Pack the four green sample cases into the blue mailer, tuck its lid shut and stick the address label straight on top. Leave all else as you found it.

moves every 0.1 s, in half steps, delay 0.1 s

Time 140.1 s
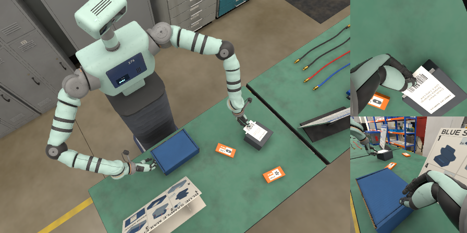C564 R436793327531572562589501454008t513529605i518550605m503550605e337732326 L572810381566549443537413468000t513466604i517459605m504458604e534709436

L488462510
L486450512
L486446512
L488444508
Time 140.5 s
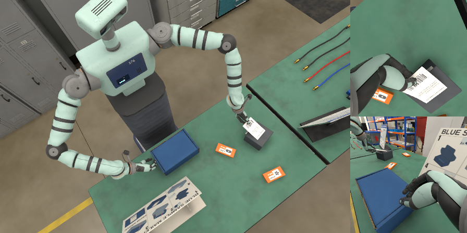C564 R436793327531572562589501454008t513529605i518550605m503550605e337732326 L570800383565550443537413468000t513465604i517459605m504457604e536700441

L484444504502502502500e500452510
L476446497502502504500
L457458475500502508500
L439472456500502512500
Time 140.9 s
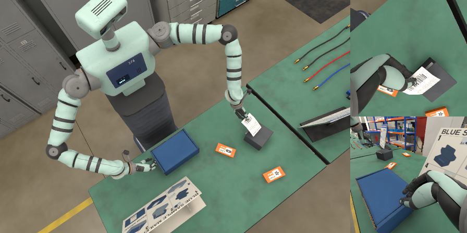C564 R436793327531572562589501454008t513529605i518550605m503550605e337732326 L566790383564551443539414467000t513465604i517459605m504457604e536693444

L427480448502502512500
L420482446502504512500e491490456
L421484448500504510500e489492454
L419486452500502510500e487494452
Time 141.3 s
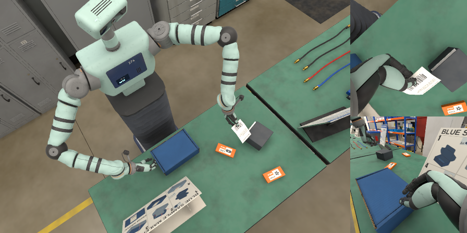C564 R436793327531572562589501454008t513529605i518550605m503550605e337732326 L550786371558557442545418465000t513465604i517459605m504457604e534690437

L419490456502502508500
L417486456502504508500
L415488460502506508500
L413490464502506506500
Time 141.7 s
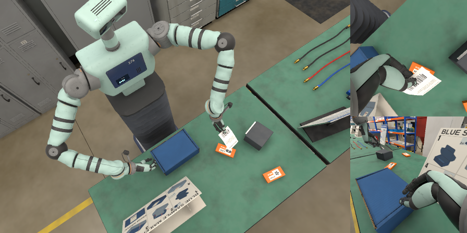C564 R436793327531572562589501454008t513529605i518550605m503550605e337732326 L531785361553562442549422462000t513465604i517459605m504457604e531688428

L411490466502504504500e475498447
L411492468502504504500e470496445
L409494470502506504500
L409496474502506502500
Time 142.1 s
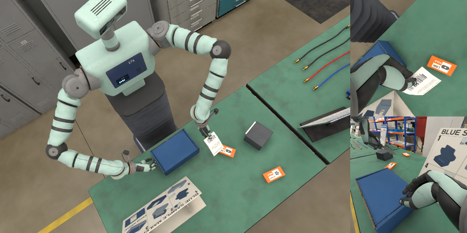C564 R436793327531572562589501454008t513529605i518550605m503550605e337732326 L512783354549564441550424459000t513465604i517459605m504457604e526688417

L409496478504506500500
L407498483504508500500
L408500487502508500500
L406502489500508498500
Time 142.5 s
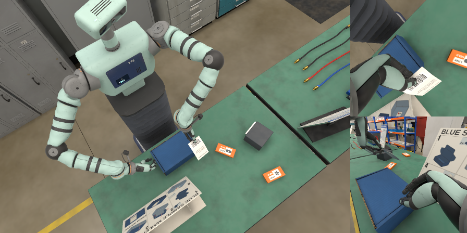C564 R436793327531572562589501454008t513529605i518550605m503550605e337732326 L491784349546566440548425454000t513465604i517459605m504457604e518689405

L406506493502508496500e442506446
L406510499502508496500
L408512503500510494500
L410514506500510492500
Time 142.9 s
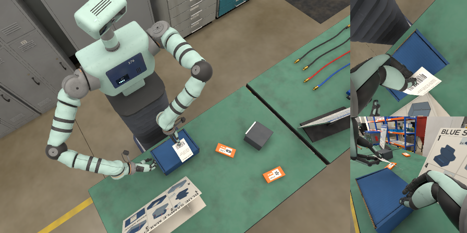C564 R436793327531572562589501454008t513529605i518550605m503550605e337732326 L470786348544565438543424451000t513465604i517459605m504457604e505691394

L428514508500508492500
L450510509498506494500
L474504509t504473485i498520489
L494500506500502500500
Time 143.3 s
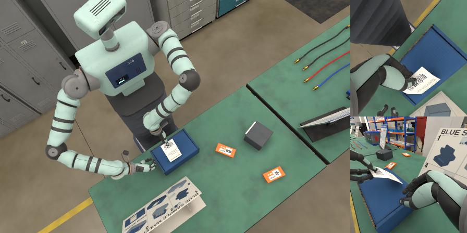C564 R436793327531572562589501454008t513529605i518550605m503550605e337732326 L456789349545562435536422449000t513465604i517459605m504457604e493695386

hold
L502498502
hold
L504504504498498502500
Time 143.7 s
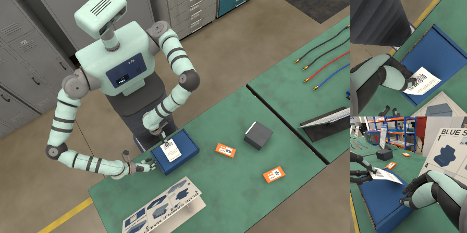C564 R436793327531572562589501454008t513529605i518550605m503550605e337732326 L456789349544562435535422449000t513466604i518459605m504457604e492695386

L506510504498496502500
L506514506498496502500
L502514506
L496516508
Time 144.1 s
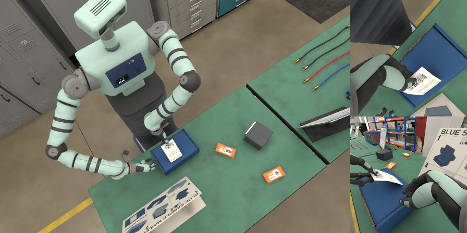C564 R436793327531572562589501454008t513529605i518550605m503550605e337732326 L457792349545562436538422451000t513466604i518459605m504457604e493697387

L492518512
L492518514
L494518512
L494518512
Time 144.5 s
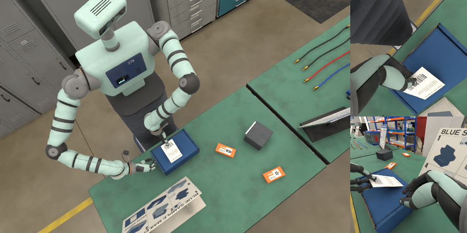C564 R436793327531572562589501454008t513529605i518550605m503550605e337732326 L455796351545562436538422451000t513466604i518459605m504457604e492701386

L494520512
L496520510
L496520510
L496520510
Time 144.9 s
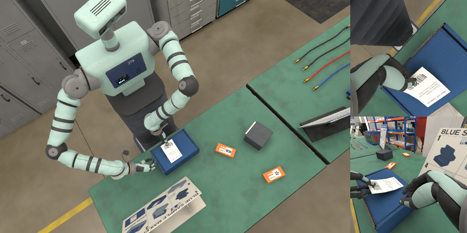C564 R436793327531572562589501454008t513529605i518550605m503550605e337732326 L454801353545562436538422451000t513466604i518459605m504457604e491705386

L496520508e488512496
Le490506496
L500500504
hold
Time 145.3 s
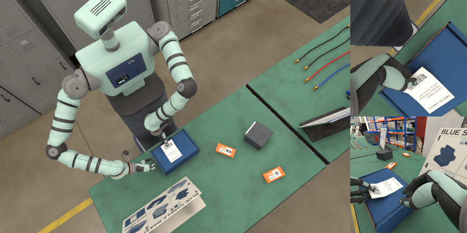C564 R436793327531572562589501454008t513529605i518550605m503550605e337732326 L454805354545562436538422451000t513466604i518459605m504457604e489708386

hold
hold
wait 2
L500496504
hold
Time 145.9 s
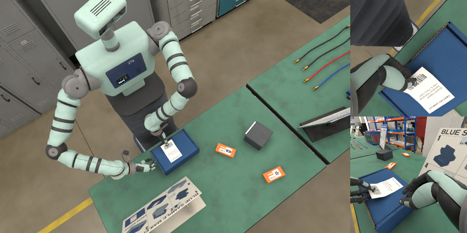C564 R436793327531572562589501454008t513529605i518550605m503550605e337732326 L454805354545562436538422451000t513466604i518459605m504457604e489708386

hold
R518502514 L496498502500498500500
R537508525 L492498500500494500500
R553512537 L492498500
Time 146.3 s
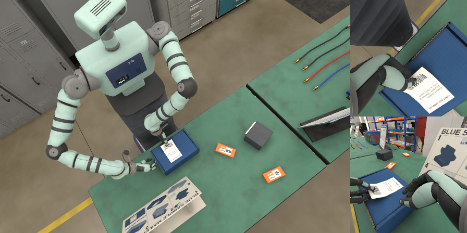C564 R437793327531572562589501454008t513529605i518550605m503550605e338732326 L453805354545562436538422451000t513466604i518459605m504457604e489708386

R567516544500502498500e564508488
R573518548 L500496502
R569518544
R555524537
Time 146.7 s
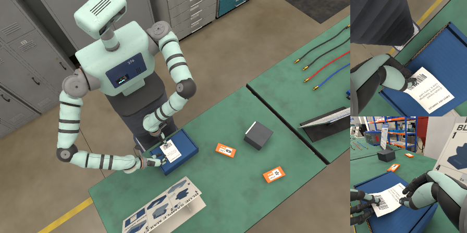C564 R453798337532571562589500454008t513529605i518550605m503550605e355735323 L452805353546562437539422451000t513466604i518459605m504457604e488708385

R539528527
R520530515
R506528506
R504518494498502500500
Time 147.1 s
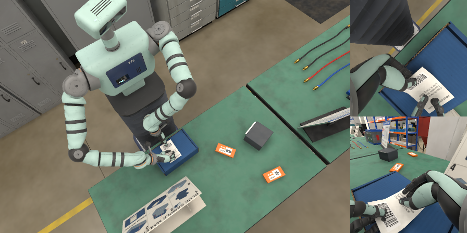C564 R460804341532571562589500454008t513529605i518550605m503550605e361739325 L452805354546562437539422451000t513465604i518459605m504457604e488708385

R508510488
R512508482
R513504480m499506504
R508504486m499509505
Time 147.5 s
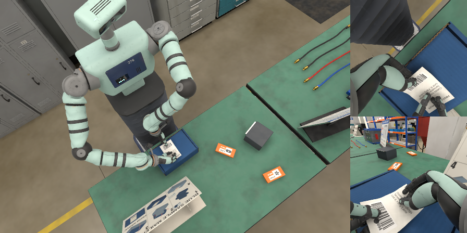C564 R462806339533572562589500453005t513529605i518550605m504543601e362743328 L452805354547562437539422452000t513466604i518459605m504457604e488709385

Rm499512506
R500504500m499514507
Rm499515507
Rm499517508 Lt503479490i498516492m500505497
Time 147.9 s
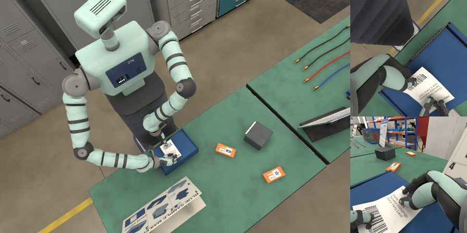C564 R463806337533572562588500453004t513529605i518550605m504542601e363743328 L452805354547562437539422452000t513466604i518459605m504457604e488709386

R500506500m499519508 L498494502t501493498i499506498m500502499
Rm498520508 L498490502t500501500i500499500m500499500
R500508500m498522508 L494488506t500501500i500498500m500499500
Rm498523508 L488488510t500498499i501500500m500501500
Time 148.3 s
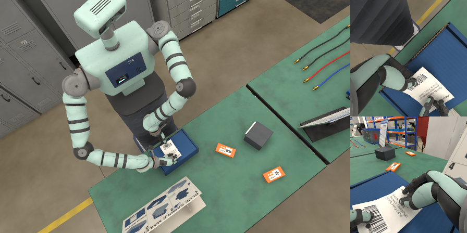C564 R463806337533572561588500453005t513529605i518550605m504543602e364743328 L452804354547562437539422452000t513468605i517459605m504457604e488708385

Rm498525509 L484488516t500498499i500499500m500499500
Rm498527509 L483488522t500499499i500496500m500498500
Rm498528509 L481488527t500506499i500488499m500491500
Rm498529509 L481486527t500502500i500490500m500497501
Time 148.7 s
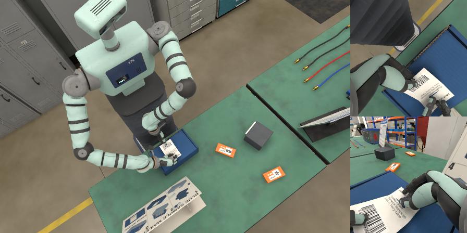C564 R464806336533572562588500453005t513529605i518550605m504544602e363743328 L451803355547562437539422452000t513469604i518457606m504456604e488707385

Rm497529508 L481486529t500506500i500487496m500492501
Rm497524506 L485488524t500509501i500484497m500489501
L494494510t500515501i500486500m500481500
Rm497520505 L502498500500500500500t500517501i500486502m500477499
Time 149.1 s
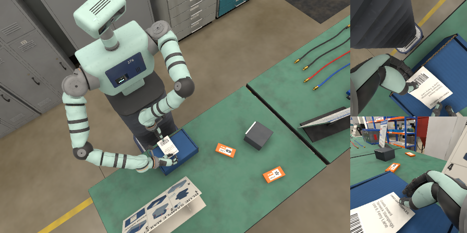C564 R463805336533572561588499453010t513529605i518550605m504554606e363743328 L447800360547562437539422452017t513475604i518443603m504446605e486706385

Rm496518505 L506498498t500512500i500492502m499480498
Rm496517505 Lm499485498
Rm496517505 Lt500503499m499496499
Rm496517505 Lm500506501
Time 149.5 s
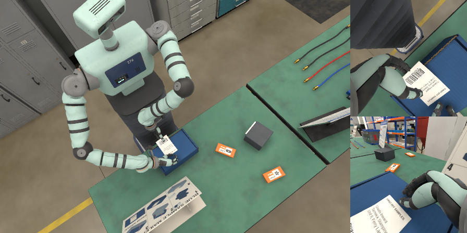C564 R463805336534572561588499453010t513529605i518550605m504553606e363743328 L447800360547562437539421452052t513490605i518430605m503422604e486706385

Rm496517505 Lt500495500m500504502
Rm496516505 L504500498t500491500m501508501
Rm496515505 L506502498t500488500m500511501
L506504498t500489500m500512500
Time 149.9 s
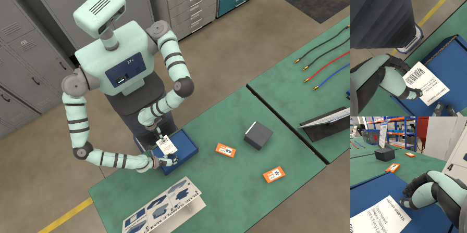C564 R463805336534572561588499453010t513529605i518550605m503553606e363743328 L447800360547562437539421452047t513487605i518429605m503426605e486706385

Rm497514505 L506504496t500490500m500502500
hold
Rm497513505 Lt501497499i500506500m500501500
Lt501491496i500511499m500506499
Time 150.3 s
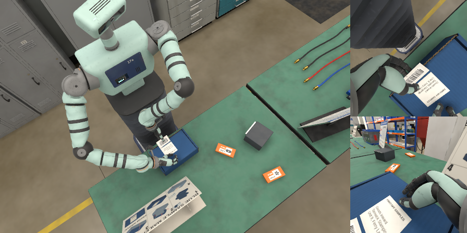C564 R463805336534572561588499453010t513529605i518550605m503553606e363743328 L447801360547562437539422452031t513475605i518430605m503434605e487707385

Rm497512505 Lt502483492i500516497m500509498
Lt503477489i499519495m500512497
Rm497512505 Lt499509503i500499501m500499501
Lt498513507i500498503m500501503
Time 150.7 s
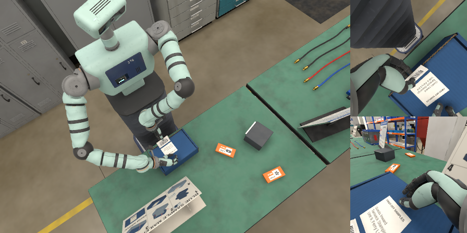C564 R464805336534572561588499453009t513529605i518550605m503552606e363743328 L448801359547562437539422452003t515460598i517446603m503443603e486707385

Rm497512505 Lt498518507i501493503m500501503
Rm497511504
Li500497500m500506500
Rm498511504 Lm500506500
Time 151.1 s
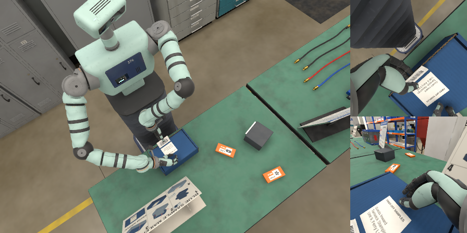C564 R464805336534572561588498453009t513529605i518550605m503552606e363743328 L448801359547562437539421452020t513475605i518441606m503445606e486707385

Rm498510504 Lm500506500
Lm500506500
Lm500506500
Lm500506500
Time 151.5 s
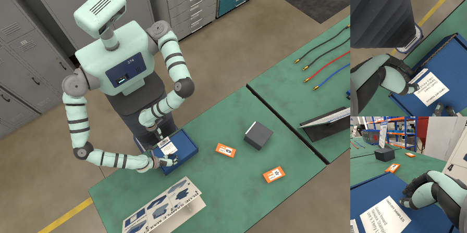C564 R464805336534572561588499453009t513529605i518550605m504551606e363744328 L448801359547562437539421452019t513477605i518439606m503451606e486707385

Rm498509504 Lt501490498i500507499m500503498
Lt502478493i500515496m501506496
Lt500495500i500505500m500502500
Lt499505501i500502501m500499501
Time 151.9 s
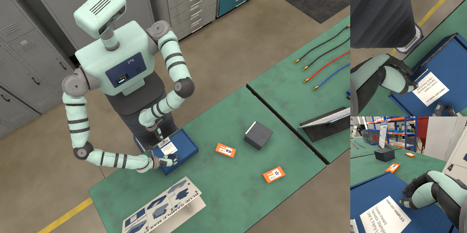C564 R464805336534572561588499453009t513529605i518550605m504551606e363744328 L448801359547562437539422452005t513469603i518446604m503457604e486707385

R498514508m497508504 Li500500502
Li500504500m500498500
Li500505500
Li500505500
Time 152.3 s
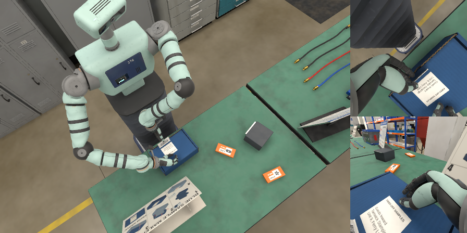C564 R464805336534572561588499453009t513529605i518550605m503551606e363743328 L448801359547562437539422452008t512473604i518449605m504457605e486707385

Rm498508504 Li500505500
Li500506500
Rm498507504 Lt501493498i500504498m500502499
Lt502482494i499510495m500506497
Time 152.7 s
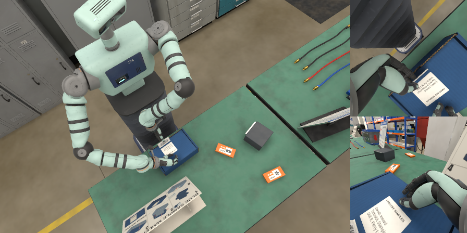C564 R464805336534572561588499453009t513529605i518550605m503551606e363743328 L448801359547562437539422452006t512474604i518456606m503455605e486707385

Lt500496500i500502500m500503500
Lt500499500i500502500m500501500
Lt501495499i500503499m500502499
Lt501496498i500500499m500500499
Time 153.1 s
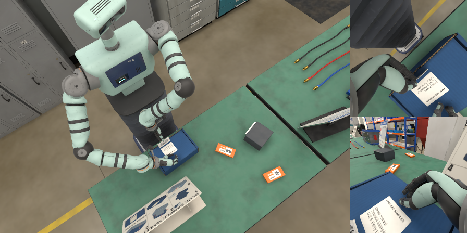C564 R464805336534572561588498453009t513529605i518550605m503551606e363743328 L448801359547562437539421452000t513470604i517460605m503458605e486707385

Rm498507503 Lt501493498i500501499m500502499
Lm500502500
hold
Rm498506504
hold
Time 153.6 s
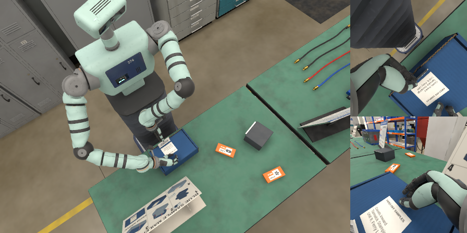C564 R464805336534572561588499453009t513529605i518550605m503551605e363744328 L448801359547562437539421452000t513469603i517462604m503460604e486707385

hold
L502498500
hold
Rm499506503 Li500499500
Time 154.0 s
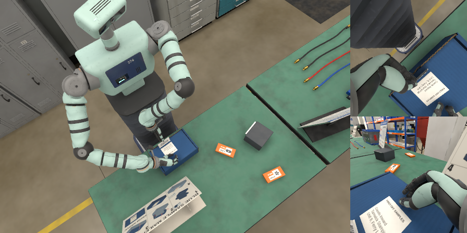C564 R464805336534572561588499453009t513529605i518550605m503551605e363743328 L448801359547562437539421452000t513468603i517462604m503460604e486706385

Lt500495499
Lt500497499i500501500
Lt500499500i500500501
Rm498505504 Lt500501500i500499500m500499500
Lt500502500i500498501m500498500
Lt500503499i500496501m500497500
Lt500503499i500495501m500496500
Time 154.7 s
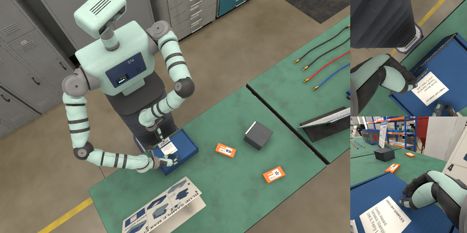C564 R464805336534572561588499453009t513529605i518550605m504550605e363743328 L448801359547562437539421452000t512471604i517463604m503459604e486707385

L500498502t500508500i501486502m500489501
Lt500513501i501474501m500488501
Lt500510501i501472499m500487501
Lt500504501i500474498
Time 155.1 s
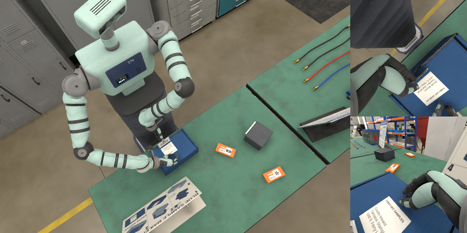C564 R464805336534572561588499453008t513529605i518550605m504550605e363743328 L447801359547562437539421452012t512478604i517457604m503450605e486706385

Lt501499500i500479498m500495500
Li500491500
L504502500t500498500i500505503m500497501
Rm498506503 L502504500i500510503m500496501
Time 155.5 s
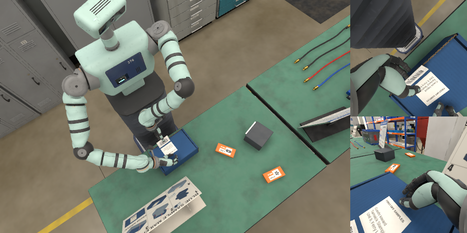C564 R464805336534572561588499453008t513529605i518550605m504550605e363743328 L447801359547562437539422452031t513481604i518431602m503444604e486707385

L502508502i500509502m500496502
L502508502m500495502
L502508500
Lm500494502
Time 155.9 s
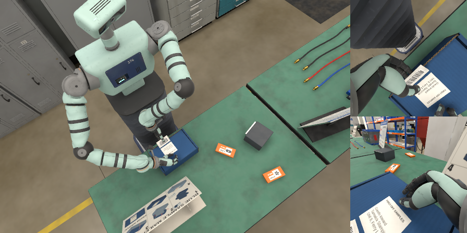C564 R464805336534572561588499453009t513529605i518550605m503551605e363744328 L447802360546562437539422452026t513480604i518440605m503443604e486708385

Rm498505503 Lm500499500
Lm500502500
hold
L498498504i500499500m500501500
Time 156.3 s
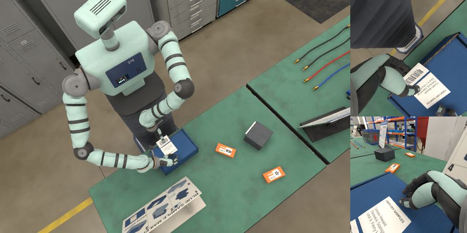C564 R464805336534572561588499453008t513529605i518550605m503550605e363743328 L448803359547562437539422452027t512480604i518441605m503440606e486708385

L496500508t501494499i500503500m500501499
L494504510t500496500m500504499
L494504510i500504500m500504500
L494502508t500494498i500504499m500503499
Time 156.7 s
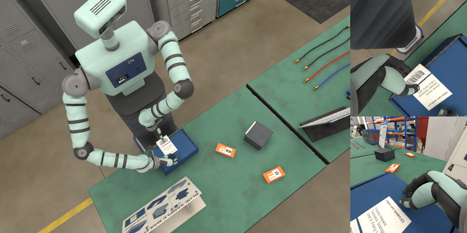C564 R464805336534572561588499453009t513529605i518550605m503550605e363743328 L447804361547562437539422452022t513477604i518443605m503442605e485709385

L498500506t500501500i500500501m500500501
Lt500496499i500502500m500501500
Lt501490497i500507498m500504499
Lt500500501i500503500m500504500
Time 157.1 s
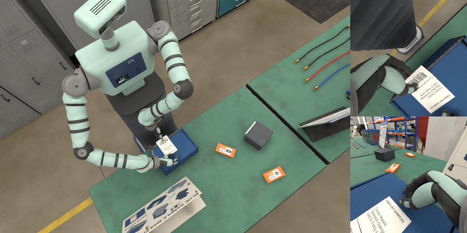C564 R464805336534572561588499453009t513529605i518550605m503550605e363743328 L446804362547562437539422452016t513474603i518445605m503445605e485710385

Rm499506504 Lt500500502i500503501m500504501
Lm500503501
Lt500498501i500504500m500505500
Lt500495500i500506500m500506500
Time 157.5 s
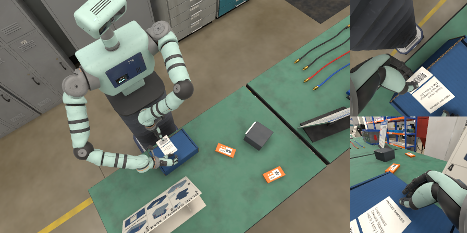C564 R464805336534572561588499453008t513529605i518550605m504550605e363743328 L446804362547562437539422452011t513472605i518449606m503449606e485710385

Lt500494500i500506500m500506500
Lt500494500i500506500m500506500
Lt500495500
Lt501489496i499508497m500504498
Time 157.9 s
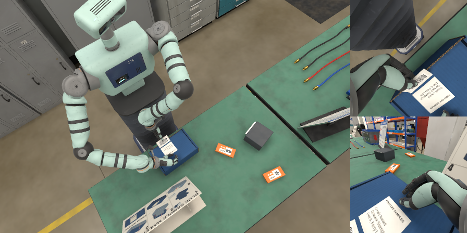C564 R464805336534572561588499453009t513529605i518550605m504550605e363743328 L446804362547562437539422452000t513467605i518455606m503455606e485710385

Rm498506503 Lt502478490i499514493m501507496
Lt504470483i498519489m501510493
Lt504472484
Lt504472484i500520490m500511494
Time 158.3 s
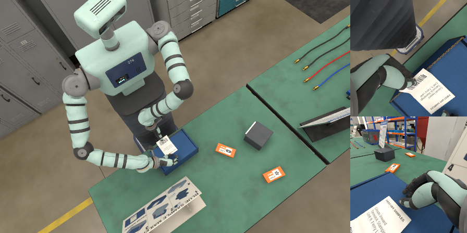C564 R464805336534572561588499453009t513529605i518550605m504550605e363743328 L446805362547562437539422452000t513464604i515457605m504457605e485710385

Rm498506504
hold
L504496500
L506494496
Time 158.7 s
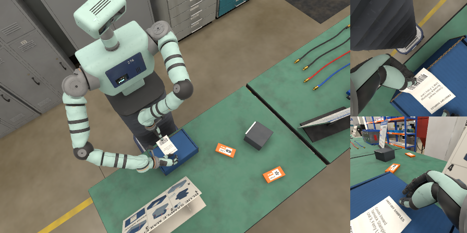C564 R464805336534572561588499453009t513529605i518550605m504550605e363744328 L446804362547562437539422452000t514464604i518458605m507457605e485710385

L508492494
L510490494
L510490494
L510490492
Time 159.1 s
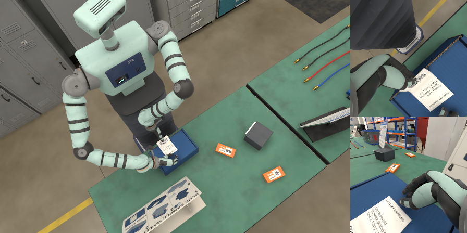C564 R464805336534572561588499453009t513529605i518550605m503550605e363744328 L446803361546562437539422451000t514465604i518458605m507457605e486709385

L510490492
L510488492t504470483i498518490m497512493
R504498500500500500500m498504503 L504504500
hold
